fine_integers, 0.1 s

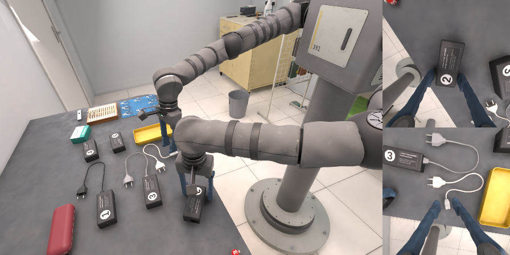R 698 29 58, 12 6 -99, 46 -89 0, 32. L 634 227 20, -2 -4 -100, 90 -44 0, 64. Camera 690 587 562, -12 -78 -61, -98 20 -7
69803,2916,5823,-30149,-7345,-2111,3195,63404,22705,1996,26429,16566,-538,6383

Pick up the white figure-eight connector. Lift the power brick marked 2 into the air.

69796,2910,5469,-30108,-7334,-2233,3194,63425,22709,1979,26598,16681,-90,6383
